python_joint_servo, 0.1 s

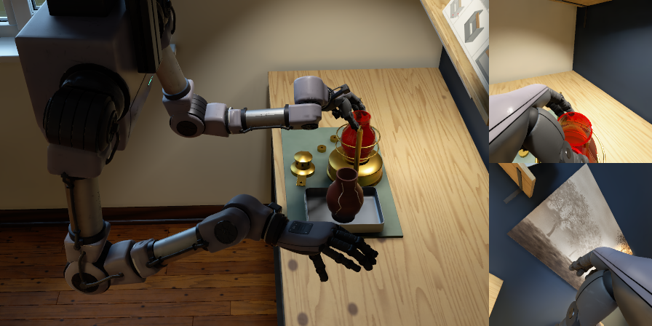R joints -11 2 130 156 42 -163, 505 -221 301, 65 -25 -72, 72 -12 69, 96, tips 15 -12 123, 26 105 124, 5 106 125, -16 106 122, -40 102 103. L joints 6 11 92 -27 -63 104, 554 430 192, 61 -7 -79, -11 -99 0, 63, tips 15 -8 125, 24 -85 126, 5 -85 126, -11 -41 63, -27 -38 58. Torso joints 571. Base. Camera 430 -1086 1230, -10 78 -62, 99 11 -2
right.servo_j([-0.192, 0.040, 2.276, 2.721, 0.737, -2.837])
right.gripper.move(0.096)
right.move_thumb(0.015, -0.012, 0.123)
right.move_index(0.026, 0.105, 0.124)
right.move_middle(0.005, 0.106, 0.125)
right.move_ring(-0.016, 0.106, 0.122)
right.move_little(-0.040, 0.102, 0.103)
left.servo_j([0.108, 0.192, 1.614, -0.471, -1.099, 1.812])
left.gripper.move(0.063)
left.move_thumb(0.015, -0.008, 0.125)
left.move_index(0.024, -0.085, 0.126)
left.move_middle(0.005, -0.085, 0.126)
left.move_ring(-0.011, -0.041, 0.063)
left.move_little(-0.027, -0.038, 0.058)
torso.move(0.571)
base.move(0.000, 0.000, 0.000)

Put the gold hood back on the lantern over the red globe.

left.servo_j([0.110, 0.189, 1.611, -0.478, -1.103, 1.818])
left.move_thumb(0.015, -0.007, 0.125)
left.move_index(0.024, -0.086, 0.126)
left.move_middle(0.005, -0.086, 0.126)
left.move_ring(-0.012, -0.041, 0.065)
left.move_little(-0.027, -0.038, 0.059)
